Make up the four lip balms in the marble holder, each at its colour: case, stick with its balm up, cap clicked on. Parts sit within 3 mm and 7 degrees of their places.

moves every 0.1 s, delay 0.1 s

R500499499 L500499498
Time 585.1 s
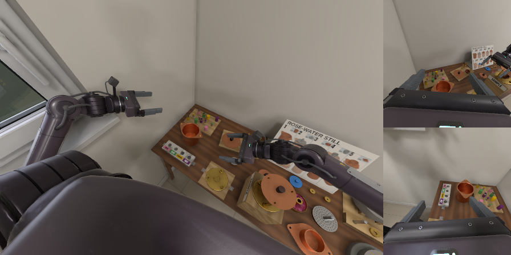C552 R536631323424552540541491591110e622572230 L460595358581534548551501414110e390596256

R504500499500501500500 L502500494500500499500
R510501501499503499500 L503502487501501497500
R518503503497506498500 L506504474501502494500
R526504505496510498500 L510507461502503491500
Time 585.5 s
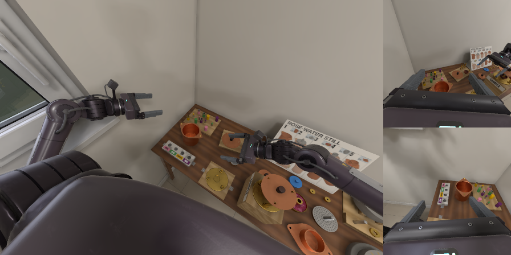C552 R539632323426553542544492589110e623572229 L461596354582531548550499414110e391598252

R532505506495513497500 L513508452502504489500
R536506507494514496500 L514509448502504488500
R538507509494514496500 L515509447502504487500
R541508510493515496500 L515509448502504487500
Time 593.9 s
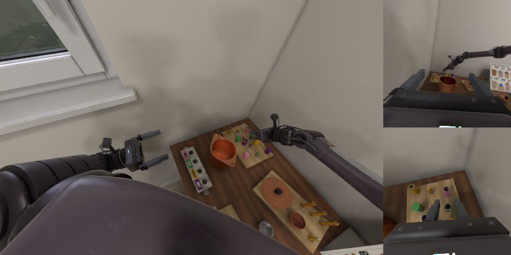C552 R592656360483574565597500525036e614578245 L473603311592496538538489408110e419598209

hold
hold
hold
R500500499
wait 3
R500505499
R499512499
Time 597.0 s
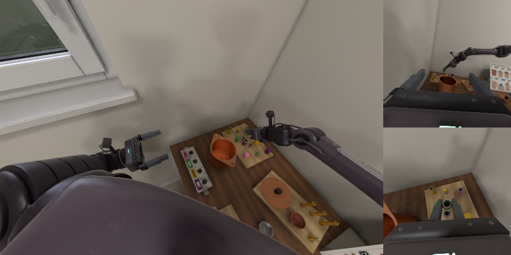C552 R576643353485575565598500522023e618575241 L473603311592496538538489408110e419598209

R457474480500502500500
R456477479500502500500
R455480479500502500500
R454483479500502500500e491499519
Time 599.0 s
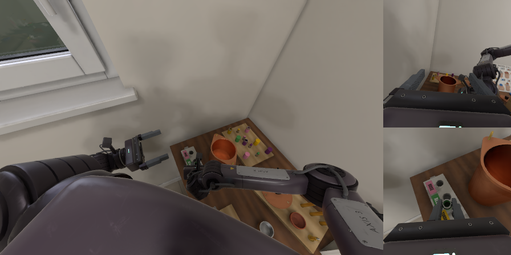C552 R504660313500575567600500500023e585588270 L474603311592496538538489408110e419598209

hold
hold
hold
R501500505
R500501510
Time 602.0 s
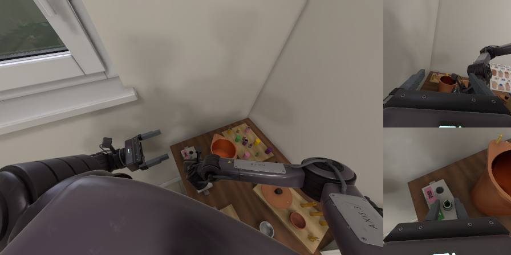C552 R504660321499575566600500501035e584585272 L474603311592496538538489408110e419598209

R515455523501489500500
R520459528500488500500
R525465530500488500500
R531471532500489500500
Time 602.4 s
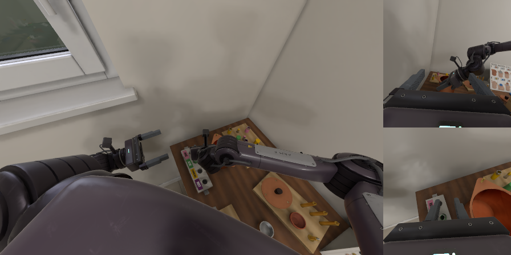C552 R510641331489575566599500517035e594574271 L474603311592496538538488408110e419598209

R536479532500489500500
R540486532501489500500
R542491531501490501500
R543497530500489501500
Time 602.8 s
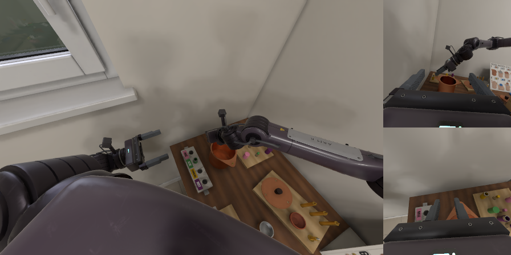C552 R525632346478575563594500534035e606563265 L473603311592496538538489408110e419598209

R543503530500488500500
R541510529501488500500
R539516529501488500500
R534527525500489500500
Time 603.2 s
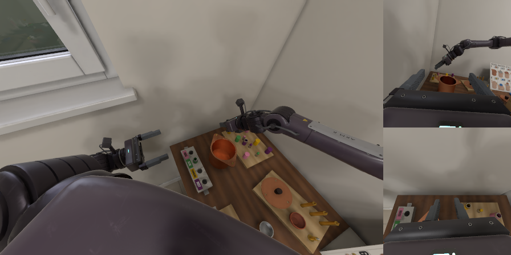C552 R544633360467574558587500549035e610561260 L473603311592496538538489408110e419598209

R527535520500491500500
R519538513500493500500
R512534509501495500500
R506525503
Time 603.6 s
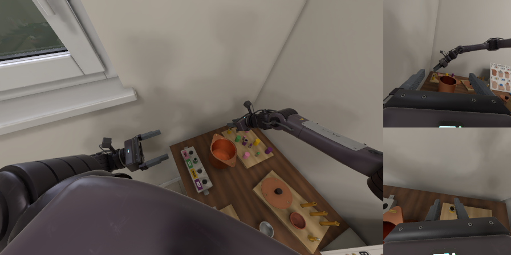C552 R556647369459574553579500562035e604566265 L473603311592496538538489408110e419598209

R503514500
R502506500500500500500
hold
hold
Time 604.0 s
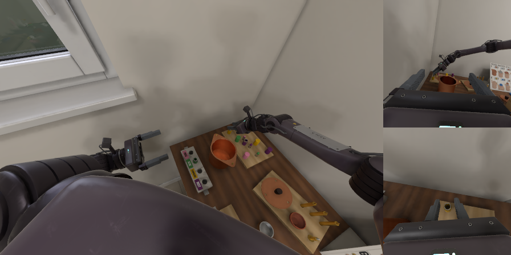C552 R558655370457574552577500563035e601570267 L473603311592496538538489408110e419598209

hold
R499505498
R499512498
R499517499
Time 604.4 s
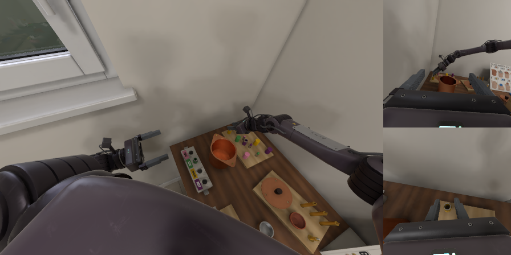C552 R558656370457574552577500563035e601571267 L473603311592496538538489408110e419598209

R500517499
R500514499
R500508499500500500485
R500504498
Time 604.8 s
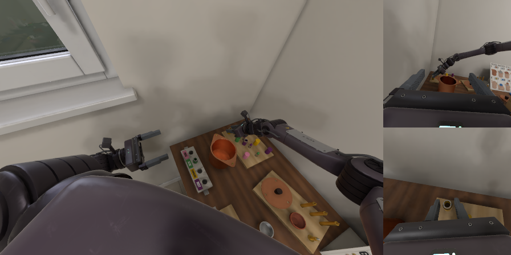C552 R558664370457574552577500563035e598575268 L473603311592496538538489408110e419598209

R501502499
hold
hold
hold
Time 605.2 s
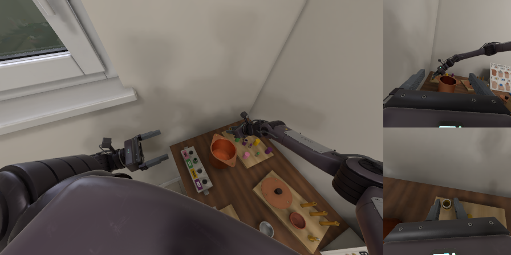C552 R558665370457574552577500563025e597576268 L473603311592496538538489408110e419598209

hold
hold
R500492499500500500495
R500483498
R500470498
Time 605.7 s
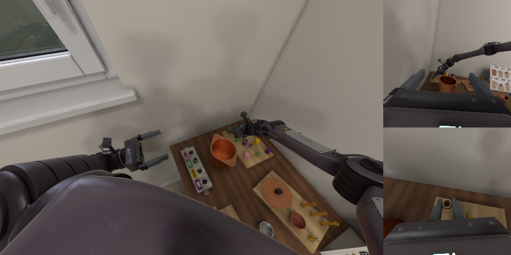C552 R558664370457574552577500563023e597575268 L473603311592496538538489408110e419598209

R498460496
R494454489500501500500
R489455480500502500500
R485459472e522478480
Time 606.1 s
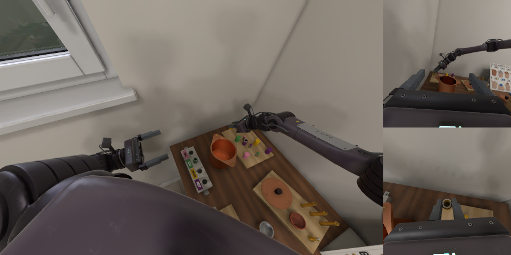C552 R557648368458574552578500563023e605567264 L473603311592496538538489408110e419598209

R481465466500501501500e520482479
R479471462500502501500e517487480
R477476460500503500500
R475481459500504500500
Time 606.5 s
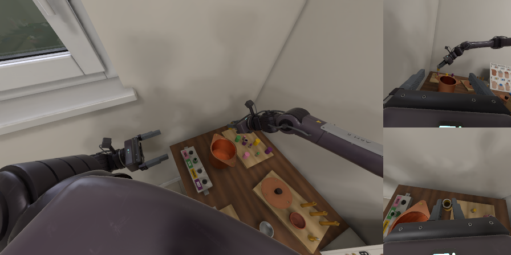C552 R549633355459574554580500560023e614559255 L473603311592496538538489408110e419598209

R474487457499505500500
R474494456500506500500
R473500456500506500500
R472505457500505500500
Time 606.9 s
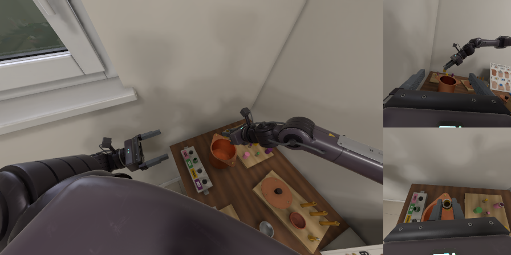C552 R538626336464574557584500554023e618557248 L473603311592496538538489408110e419598209

R473508458500504500500e498508501
R473514459500504500500e497510505
R474520461500505500500
R476528464499506500500
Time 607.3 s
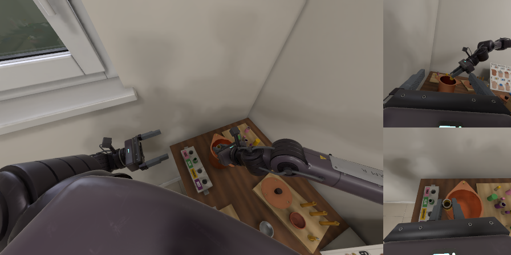C552 R526630318468574560588500547023e618561248 L473603311592496538538489408110e419599209

R479534469500506500500
R482538474500506500500
R484540477500507500500e485522513
R487537482500505500500
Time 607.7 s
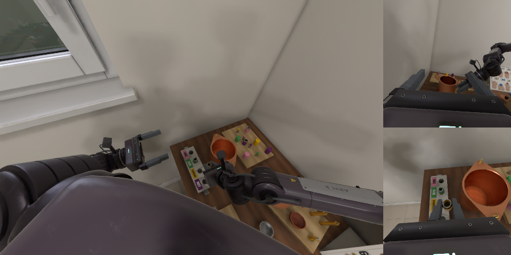C552 R517645304474574562592500539023e613574252 L473603311592496538538489408110e419599209

R491530488501503500500
R494521493501502500500
R496512496
R498505498
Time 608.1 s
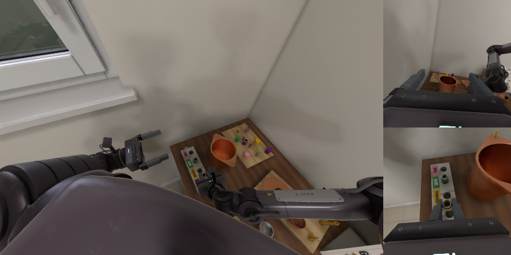C552 R512659299478574563594499533023e605578259 L473603311592496538538489408110e419599209

hold
hold
R498500505
R496501512
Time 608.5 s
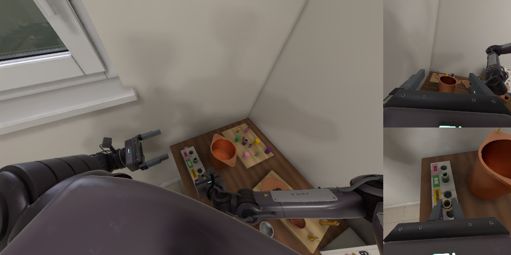C552 R512660298478574563594500533023e604579260 L473603311592496538538489408110e419599209

R495501516
R495501517500501501500
R496502514
R497502510500500500500
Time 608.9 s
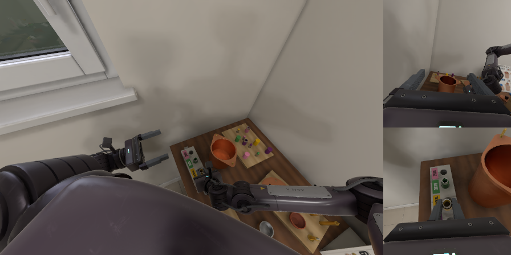C552 R510661305478574563595500532023e603582259 L473603311592496538538489408110e419599209

R498501505
R500502501
R500504500
R500506499
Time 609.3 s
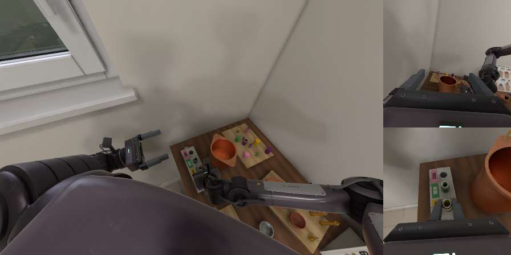C552 R509662308478574563595500532023e602583260 L473603311592496538538489408110e419599209

R500508499
R500508499
R500506499
R500504499
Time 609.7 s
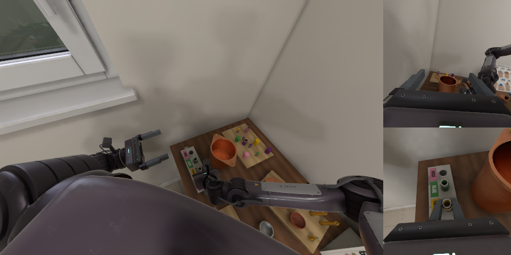C552 R509666309478574563595500532023e600584261 L473603311592496538538489408110e419599209

R500502499
hold
hold
R500500499500500500512
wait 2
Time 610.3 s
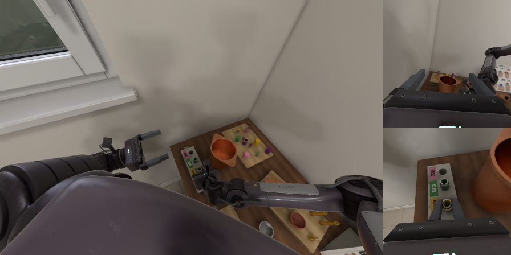C552 R509667309478574564595500532023e600584261 L473603311592496538538489408110e419599209

hold
hold
hold
R501496499
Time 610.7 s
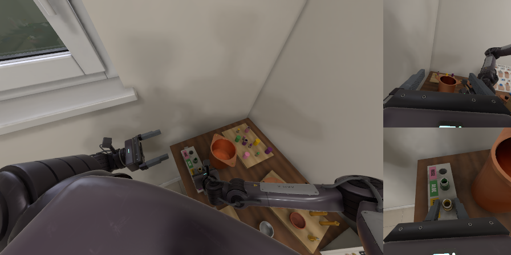C552 R509667308478574563595500532035e600584261 L473603311592496538538489408110e419599209

R501489499
R501478499
R502465499
R506457501500499500500
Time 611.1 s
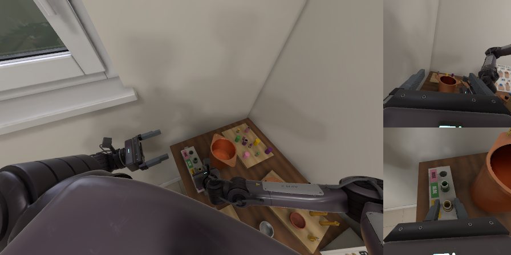C552 R509662308478574563595500532035e602583260 L473603311592496538538489408110e419599209

R513454504
R521456507499499500500
R529461511499498500500
R536469516500498499500
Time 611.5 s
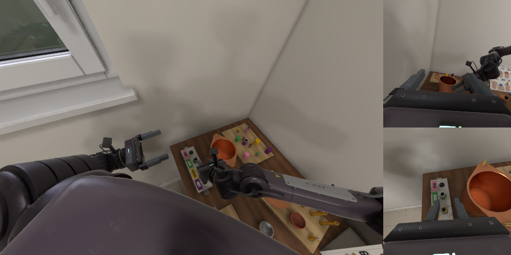C552 R514642311477574563594501534035e609581252 L473603311592496538538489408110e419599209

R540477519500498499500
R541484522499498500500
R542490524500498500500
R543495525500498500500
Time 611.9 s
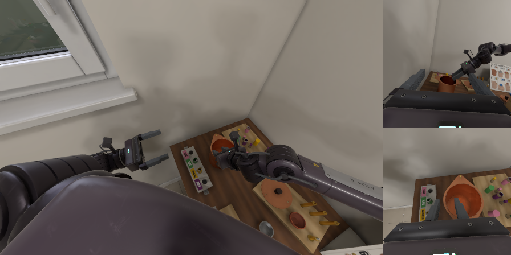C552 R531632319476575561593500537035e618572244 L473603311592496538538489408110e419599209

R543500525500498500500
R543504526500498500500
R542509526500498499500
R540515524
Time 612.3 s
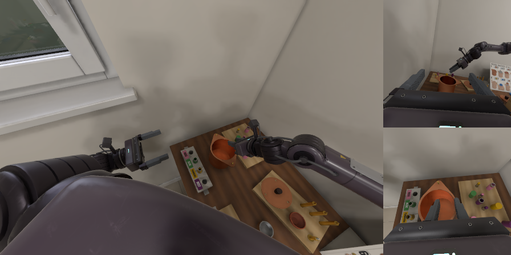C552 R550632331474575560592500540035e622568236 L473603311592496538538489408110e419599209

R538522522500499500500
R535527521500499500500
R531531521500499500500
R525531519
